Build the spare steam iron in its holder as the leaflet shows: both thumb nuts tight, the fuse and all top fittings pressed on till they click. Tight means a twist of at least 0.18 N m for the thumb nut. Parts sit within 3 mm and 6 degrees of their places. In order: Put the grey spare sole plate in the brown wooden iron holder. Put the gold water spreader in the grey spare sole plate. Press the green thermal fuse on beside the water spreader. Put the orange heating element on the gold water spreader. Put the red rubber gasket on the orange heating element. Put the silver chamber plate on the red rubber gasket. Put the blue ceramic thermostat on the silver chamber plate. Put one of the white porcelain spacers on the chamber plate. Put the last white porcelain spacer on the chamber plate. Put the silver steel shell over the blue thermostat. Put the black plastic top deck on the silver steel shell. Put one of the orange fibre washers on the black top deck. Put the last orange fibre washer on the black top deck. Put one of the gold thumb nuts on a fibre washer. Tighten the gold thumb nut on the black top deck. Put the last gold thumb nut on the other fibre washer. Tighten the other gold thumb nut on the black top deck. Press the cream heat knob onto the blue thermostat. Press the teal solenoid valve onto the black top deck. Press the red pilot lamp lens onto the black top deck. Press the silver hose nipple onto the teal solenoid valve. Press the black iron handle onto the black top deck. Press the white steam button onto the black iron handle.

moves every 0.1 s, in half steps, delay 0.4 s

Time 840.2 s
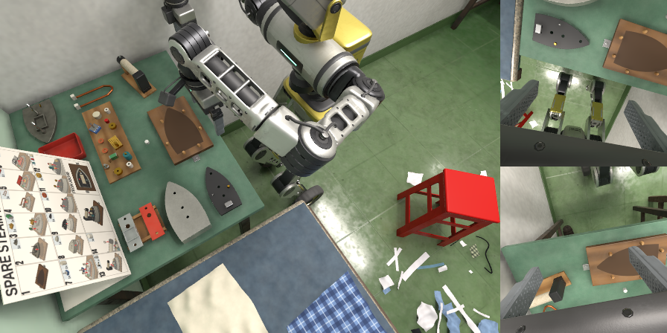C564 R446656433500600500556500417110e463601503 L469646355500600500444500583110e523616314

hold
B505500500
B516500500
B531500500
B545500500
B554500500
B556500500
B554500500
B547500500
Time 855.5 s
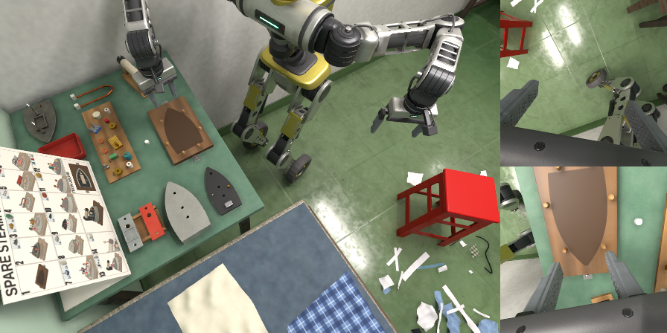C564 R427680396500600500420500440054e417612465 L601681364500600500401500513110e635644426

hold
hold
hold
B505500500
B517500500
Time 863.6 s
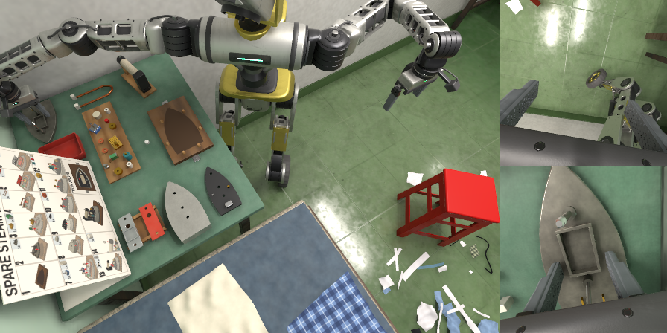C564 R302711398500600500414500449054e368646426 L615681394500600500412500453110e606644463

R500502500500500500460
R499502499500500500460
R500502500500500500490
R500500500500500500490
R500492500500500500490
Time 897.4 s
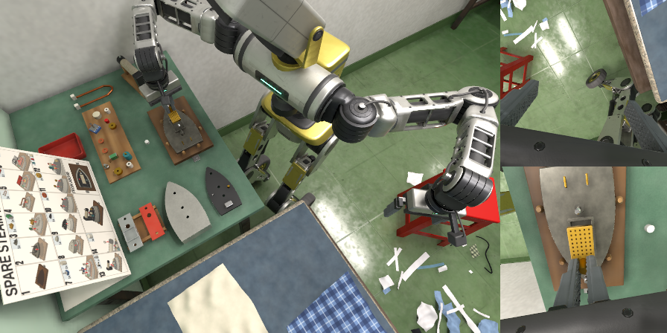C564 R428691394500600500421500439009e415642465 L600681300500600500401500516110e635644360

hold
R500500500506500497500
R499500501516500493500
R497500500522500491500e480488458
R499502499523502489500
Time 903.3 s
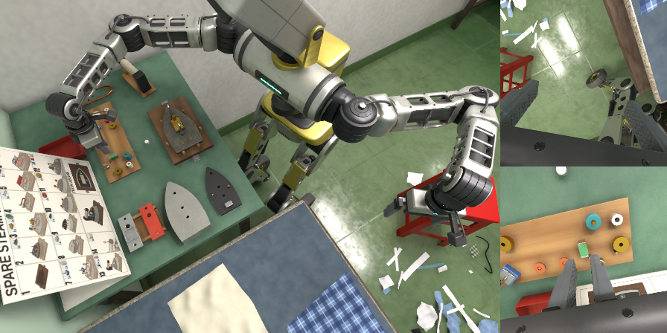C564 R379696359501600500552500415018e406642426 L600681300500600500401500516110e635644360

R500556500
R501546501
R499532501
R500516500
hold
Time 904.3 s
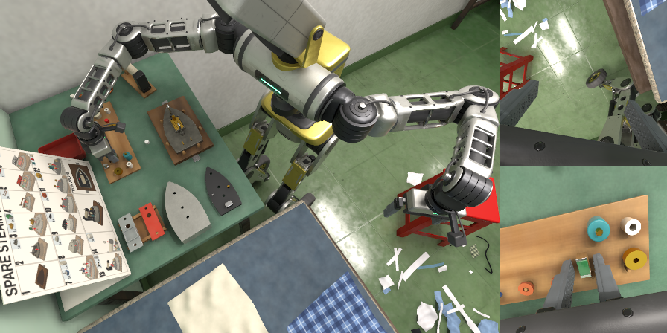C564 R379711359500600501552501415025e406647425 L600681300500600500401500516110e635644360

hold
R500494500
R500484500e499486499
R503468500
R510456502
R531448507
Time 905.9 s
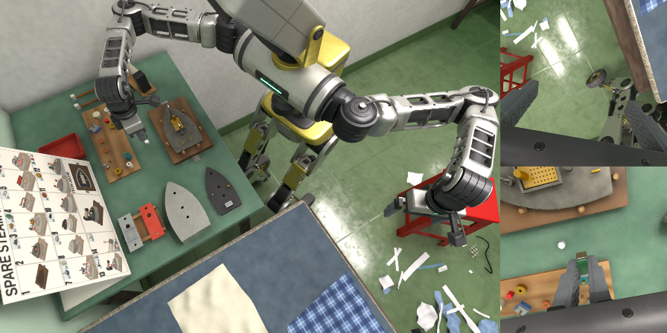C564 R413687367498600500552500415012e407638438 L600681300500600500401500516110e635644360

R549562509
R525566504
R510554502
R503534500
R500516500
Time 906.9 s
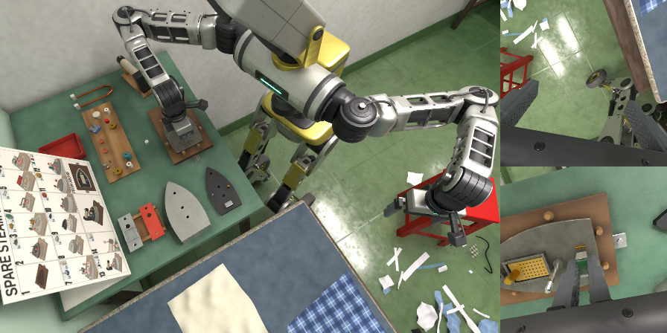C564 R441701372500600500551500414012e406642436 L600681300500600500401500516110e635644360

R499508499494500511500
R500510500e499496501
R500510500
R500508500
R500508500
R500506500
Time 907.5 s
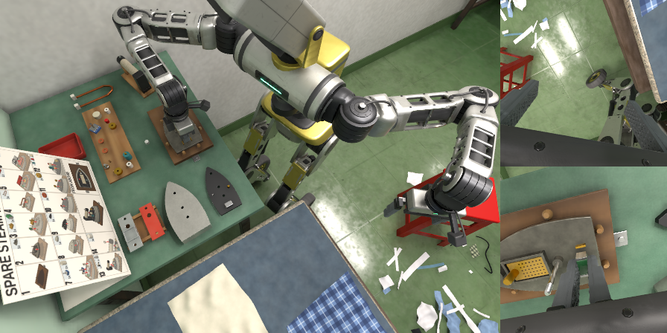C564 R441702372494600497551500414012e406642435 L600681300500600500401500516110e635644360

R500508500
R500508500
R500510500
R500512500
R500514500
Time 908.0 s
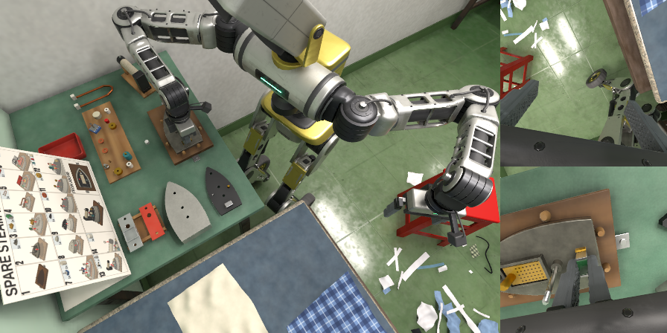C564 R441704372494600497551500414012e406642435 L600681300500600500401500516110e635643360

R500514500
R500514500
R500500500
hold
hold
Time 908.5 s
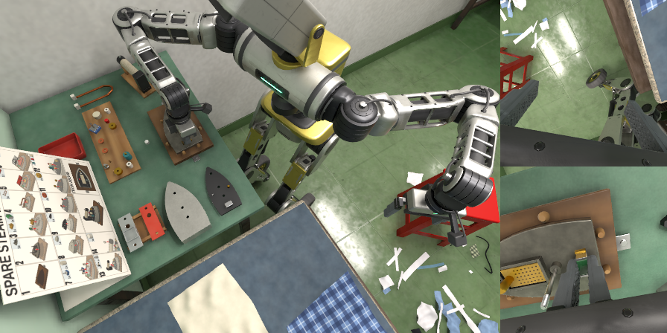C564 R441705372493600496551500414012e406643435 L600681300500600500401500516110e635643360

hold
hold
hold
R500498500
hold
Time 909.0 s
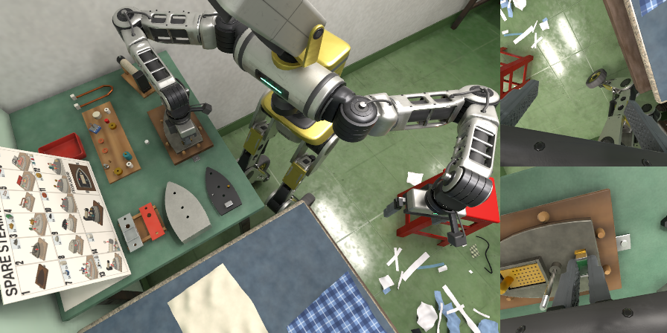C564 R441705372494600497551500414012e406643435 L600681300500600500401500516110e635643360

R500496500
hold
hold
R500500500
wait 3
R500500500500500500514
R500500500500500500509
hold
hold
R500496500
R500488500
R500478500
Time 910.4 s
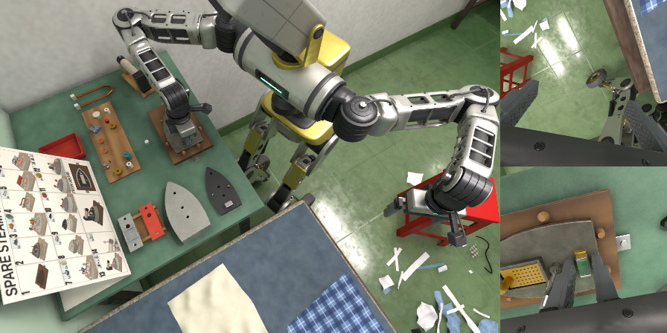C564 R441705372494600497551500414021e406643435 L600681300500600500401500516110e635643360

R499468501
R499466501
R500470500
R500478500
hold
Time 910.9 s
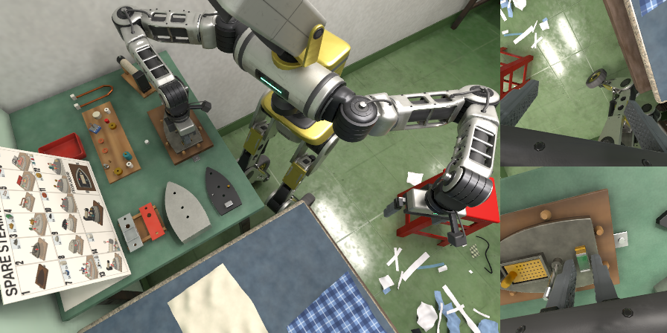C564 R441702372494600496551500414021e406642435 L600681300500600500401500516110e635643360

hold
hold
R501484499500500500540
R500466500500500500540
R494460503500504500533
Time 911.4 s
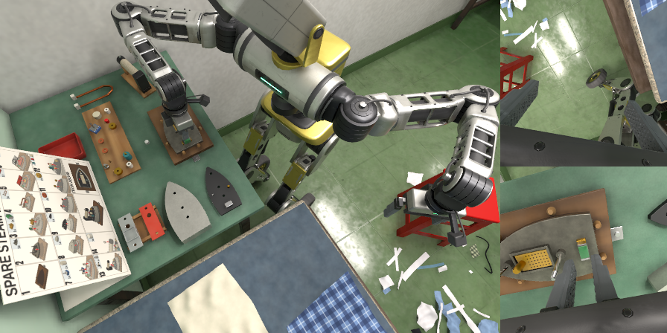C564 R441696372494600496551500414021e407639436 L600681300500600500401500516110e635643360

R483462511500512500500
R461472528504532502500
R444488534503550500500
R428500540501564499500
R415508547501576499500
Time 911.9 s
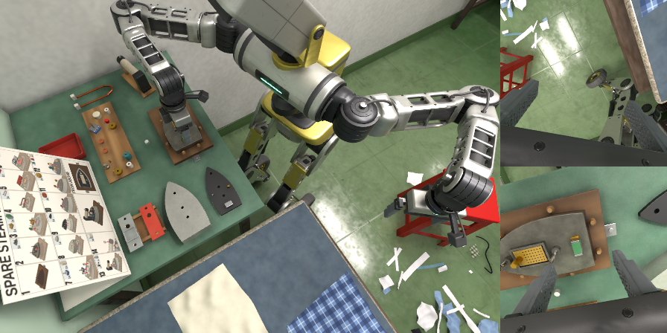C564 R440689372494600496550499413074e407637436 L600681299500600500401500516110e635643360

R409512552501582499500
R409514552500582500500
R411514551500582500500
R411514551499582499500
R409514549499582499500
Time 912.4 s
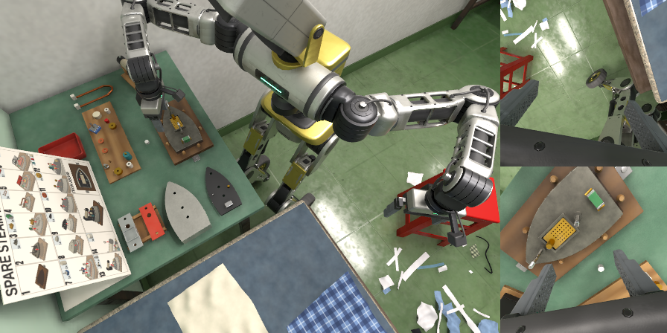C564 R424687381494600500503500400074e410639451 L600681300500600500401500516110e635643360

R409514549500582500500
R409514549500582500500e509498516
R409514549499582501500
R409512549499582501500
R411514548499580501500
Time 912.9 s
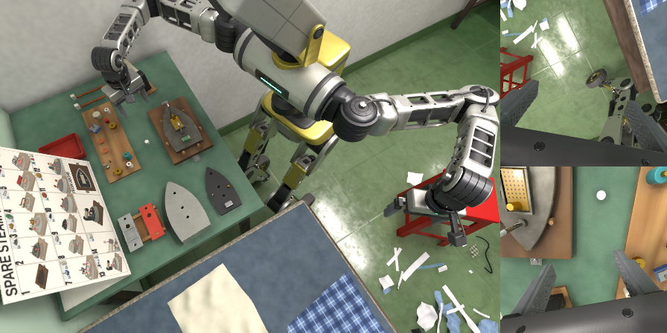C564 R397692397498600503425501434074e415642464 L600681300500600500401500516110e635643360

R411514548499580501500
R409514547499582501500
R409514547500582503500
R409512547500580503500
R417512543498574504500
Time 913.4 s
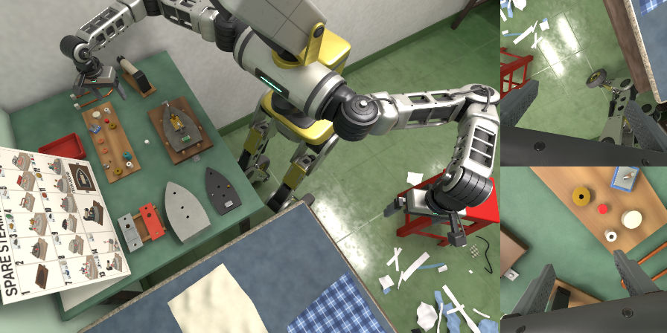C564 R372696411501600502400501507074e416642466 L600681300500600500401500516110e634643361

R427512536498564504500
R447508525500546503500
R464504514501530501500
R483502505500514503500
R494500500500504503500
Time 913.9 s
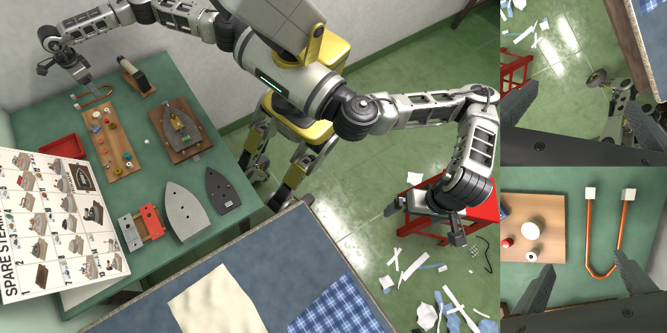C564 R348699424501600500432501573074e412643458 L600681300500600500401500516110e634643361

Re499490499
hold
hold
R499516499e499516496 Le499510496
R497532500
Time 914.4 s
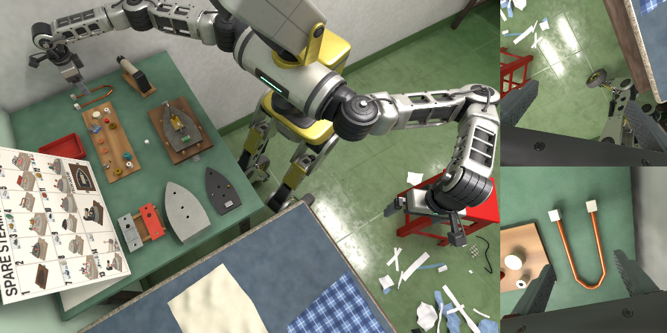C564 R341700427500600500448500585074e410644451 L600681300500600500401500516110e634643361

R500548500
R500554500
R500548500
R499532499
R500516500
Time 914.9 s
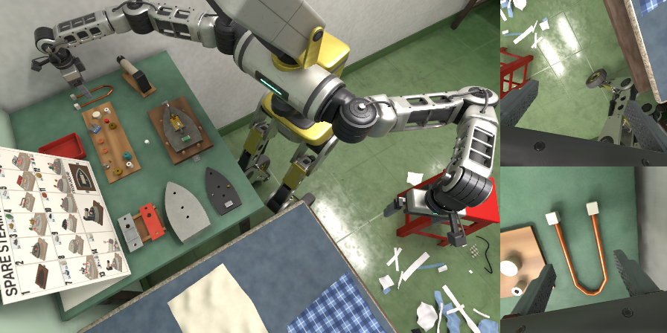C564 R341705427500600500448500585074e409646450 L600681300500600500401500516110e635644360

hold
hold
R500500500
R500500500500500500460
R500500500500500500460
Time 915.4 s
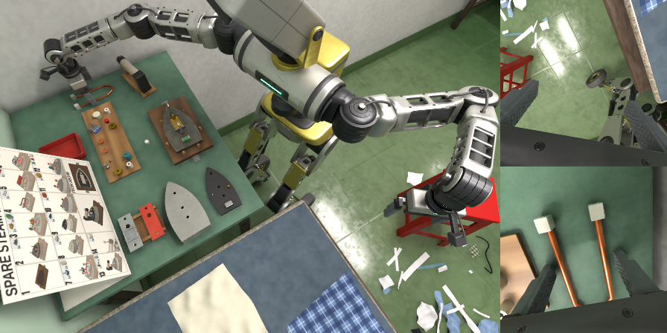C564 R341714427500600500448500585074e409650449 L600681300500600500401500516110e635644360

R500500500500500500460
R500500500500500500490
R500498500500500500490
R500490500500500500490
R500478500
R506458497500496500500
R514440492499492499500
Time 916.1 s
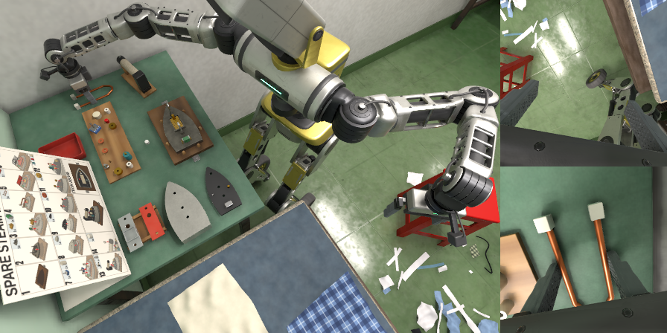C564 R341714427500600500448500585059e409650449 L600681300500600500401500516110e635644360

R536430483500482497500
R560428471501472499500
R582440462500460500500
R596458456499452499500
R605472454500450497500
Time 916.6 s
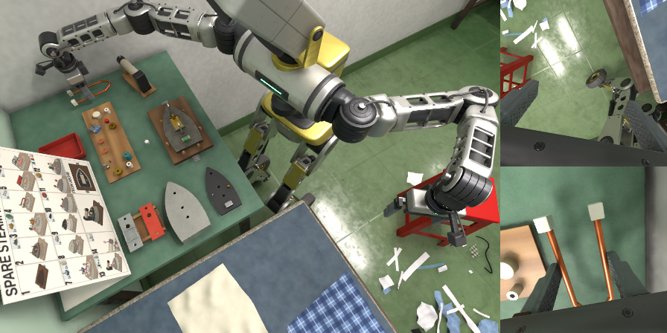C564 R342706426500600500445500584059e410647452 L600681300500600500401500516110e635644360

R608482451500450497500
R609486450499448499500
R609488450499446499500
R609488450500448497500
R609488450500448497500
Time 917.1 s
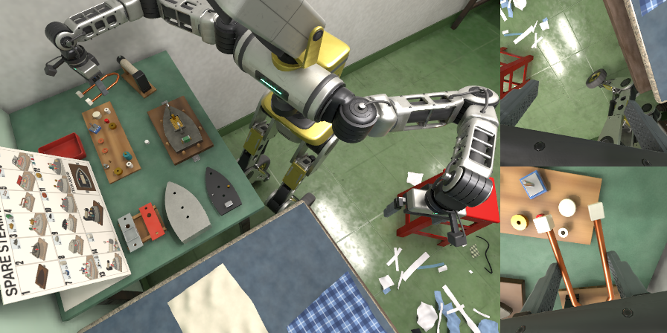C564 R365691416499600500418499557059e416644466 L600681300500600500401500516110e635644360

R609488450500446497500
R609488450500446497500e487490477
R609490447500448497500e480488464
R608492448500448497500e476484454
R602498454501452499500e473486448
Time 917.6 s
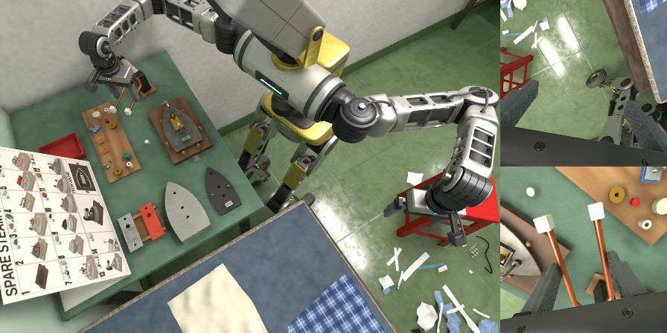C564 R394688402499600500401499512059e418644470 L600681300500600500401500516110e635644360

R590506459499456499500e476492443
R566518468499468499500
R540532481500480497500
R519552491
R507564496
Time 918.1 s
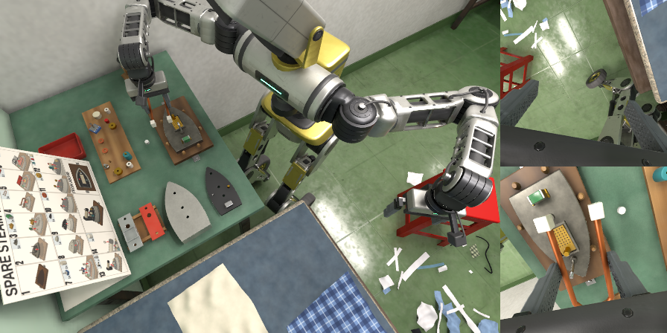C564 R423685389499600501407499464059e413641460 L600681300500600500401500516110e635644360

R501556499
R500540500
R500522500
hold
hold
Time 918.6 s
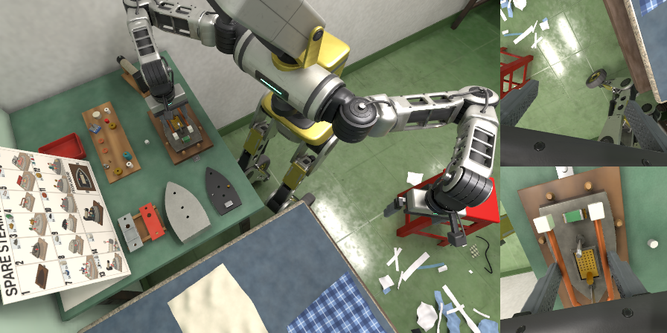C564 R433694385500600501414500449059e410643453 L600681300500600500401500516110e635644360

hold
R499500501
R498502504
R498504504
R498504504
R498506504
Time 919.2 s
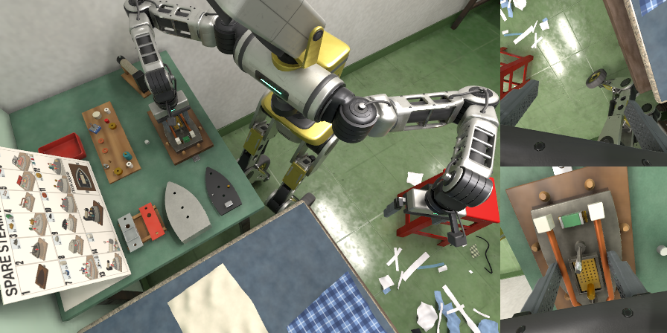C564 R433702385500600500414500449059e410645453 L600681300500600500401500516110e635644360

R500508503
R500508500
R500508500
R500508500
R500506500
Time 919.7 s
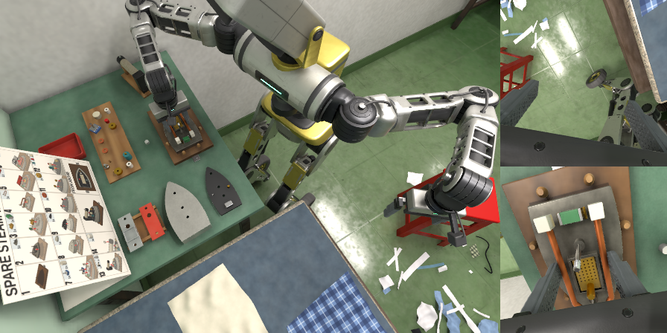C564 R433703386500600500414500449059e411646454 L600681300500600500401500516110e635644360

R500506500
R500508500
R500510500
R500508500
R500506500
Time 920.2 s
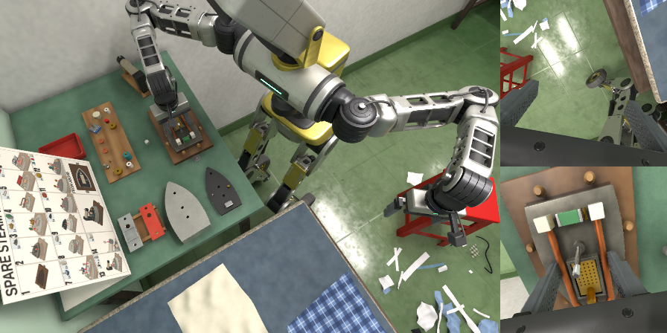C564 R433705386500600500414500449059e411647454 L600681300500600500401500516110e635644360

R501508501
R501510501
R500500500
hold
R500500500500500500500
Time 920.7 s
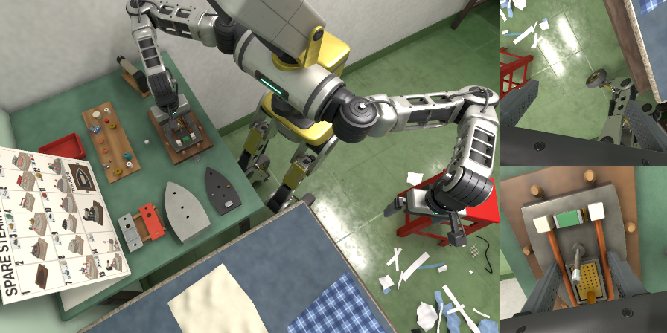C564 R433707386500600500414500449059e411647454 L600681300500600500401500516110e635644360

hold
hold
hold
R500500500500500500514
R500500500500500500508
hold
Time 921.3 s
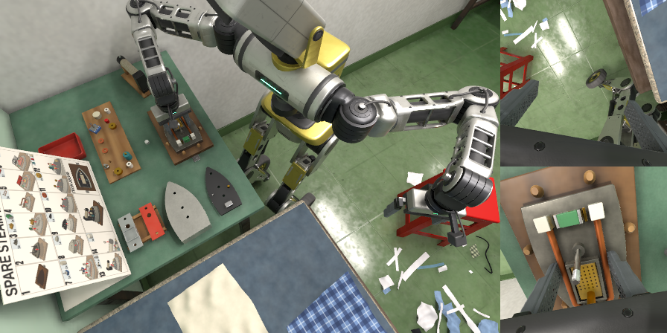C564 R433707386500600500414500449059e411647454 L600681300500600500401500516110e635644360

hold
hold
hold
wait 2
R500496500
R500488500
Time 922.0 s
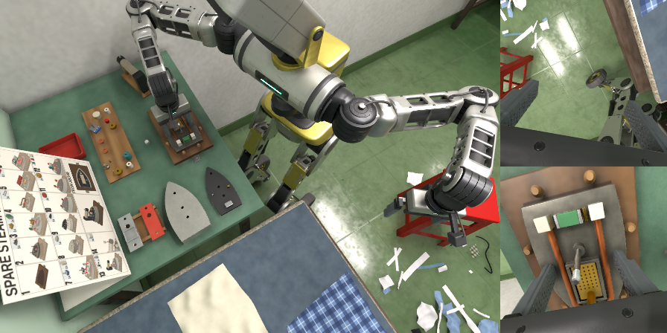C564 R433707386500600500414500449073e411647454 L600681300500600500401500516110e635644360

R504480496
R509476486
R512478478
R512484478
R510492485
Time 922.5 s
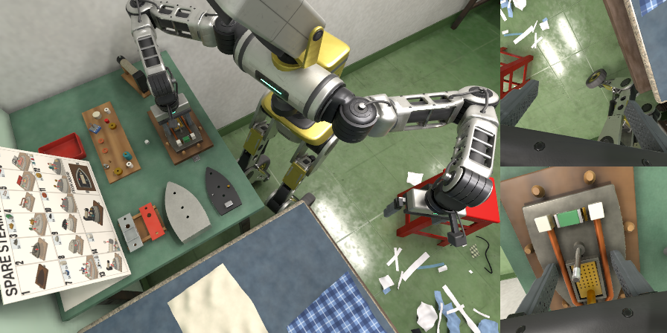C564 R433706386500600500414500449067e411647454 L600681300500600500401500516110e635644360

hold
hold
hold
R500500500500500500460
R500500500500500500460
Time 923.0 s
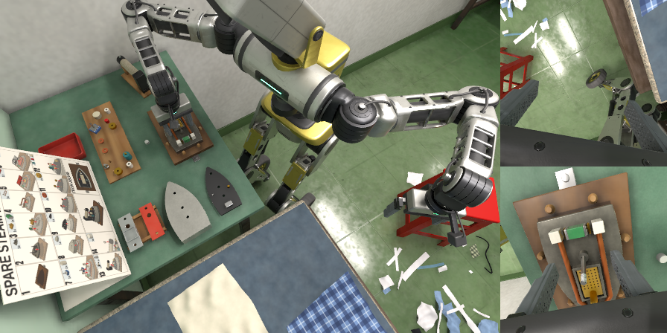C564 R436701381500600500414500449067e409646448 L600681300500600500401500516110e635644360

R500500500500500500460
R500500500500500500473
hold
hold
hold
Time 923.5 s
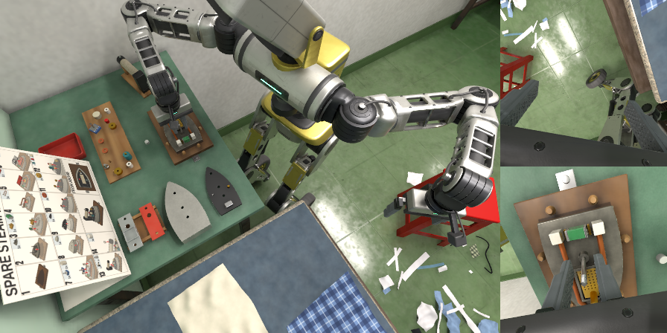C564 R436701381500600500414500449027e409646448 L600681300500600500401500516110e635644360

R499500499
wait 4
R499498499
R500498497
R502496496
R502496493
R502496493
hold
hold
R500498500
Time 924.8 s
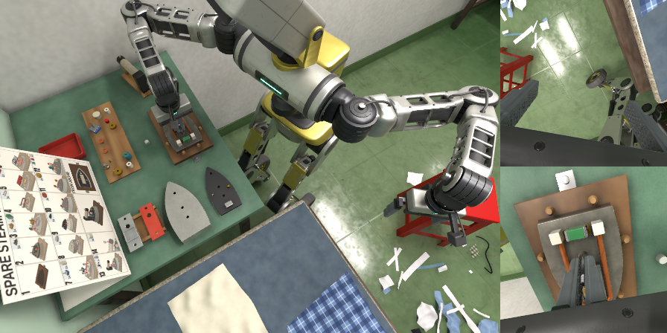C564 R436701381500600500414500449005e409646448 L600681300500600500401500516110e635644360

hold
R500500503
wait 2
R500500500500500500540
R500500500500500500540
R500500500500500500540
R500500500500500500514
hold
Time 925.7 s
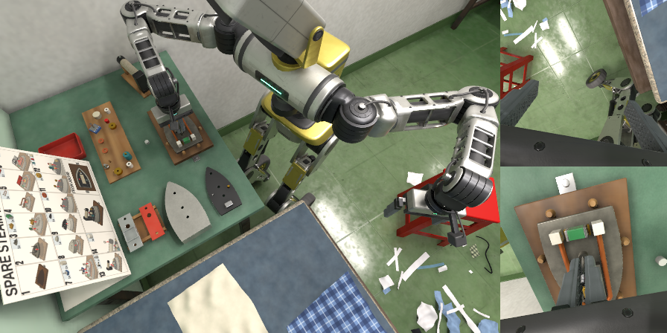C564 R436701380500600500414500449005e408646447 L600681300500600500401500516110e635644360

hold
R500494500
R500484500
R499468496
R498450489
R494444467
